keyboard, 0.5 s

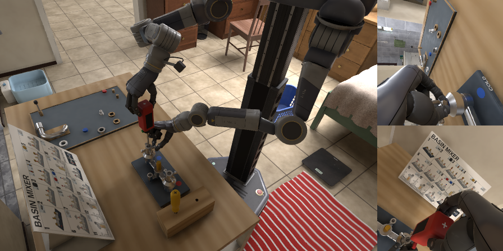R -125 547 638, 2 100 -1, -77 2 -63, 36, tips 15 20 125, 24 70 125, 7 70 125, -10 43 56, -22 42 51. L -102 751 656, -44 79 -42, 69 0 -72, 1, tips 15 -32 124, 17 -52 125, 6 -45 63, -10 -43 56, -22 -42 51. Base. Camera 1693, 3 70 72, 100 -4 0

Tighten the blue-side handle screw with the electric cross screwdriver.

R> a1 w1 q1 x15 L> d4 r1 s5 z4 thumb -5 31 11 index -5 -22 9
